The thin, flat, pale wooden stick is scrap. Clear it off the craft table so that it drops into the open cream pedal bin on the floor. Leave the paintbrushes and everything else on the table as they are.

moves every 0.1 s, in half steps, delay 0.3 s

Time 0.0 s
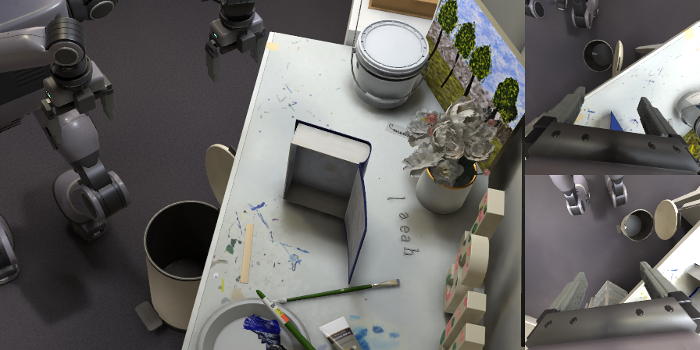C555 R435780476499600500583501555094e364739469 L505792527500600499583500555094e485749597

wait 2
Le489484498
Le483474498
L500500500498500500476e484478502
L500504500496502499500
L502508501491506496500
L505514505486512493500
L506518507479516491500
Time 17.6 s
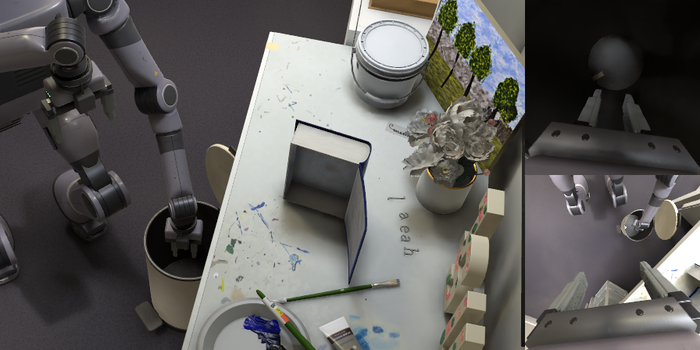C555 R435780476499600500583500555094e364739469 L475961514501600494600499494040e462852565

L484406518500500500540
L483408516
L485414516
L487424515
L490446511
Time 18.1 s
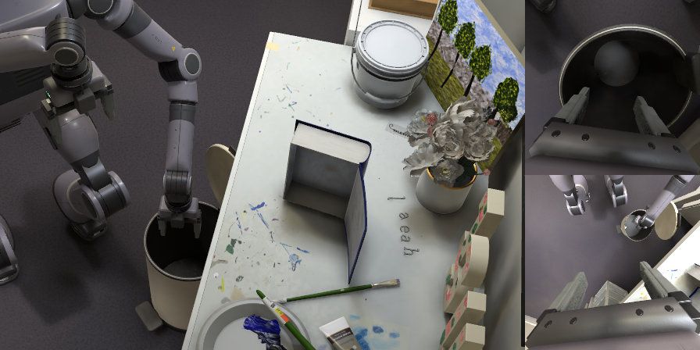C555 R435780476499600500583500555094e364739469 L472938518501600494600498494080e474843583

L493468506
L496486501
hold
hold
hold
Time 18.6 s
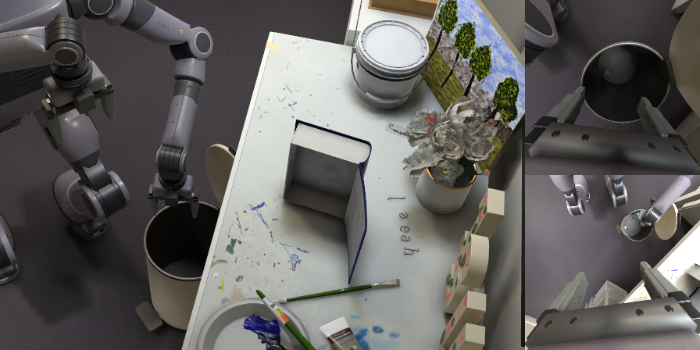C555 R435780476499600500583501555094e364739469 L470923521501600494600499494094e479838589

hold
hold
hold
hold
hold
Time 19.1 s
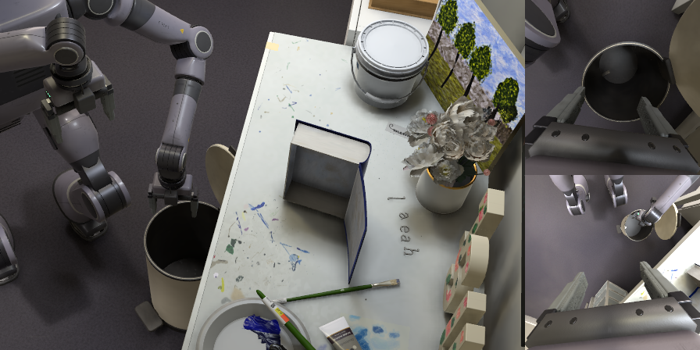C555 R435780476499600500583501555094e364739469 L470923521501600494600499494094e479838589

hold
hold
hold
hold
hold
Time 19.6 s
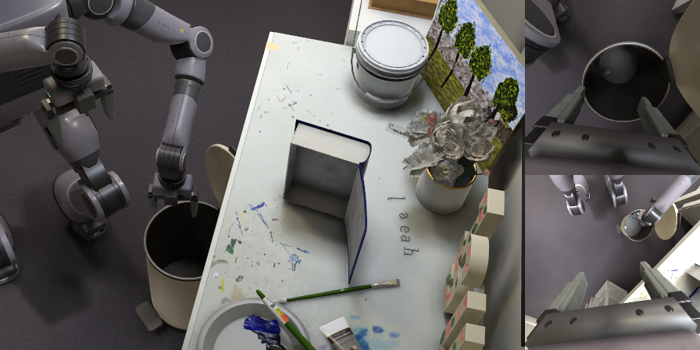C555 R435780476499600500583501555094e364739469 L470923521501600494600499494094e479838589

done
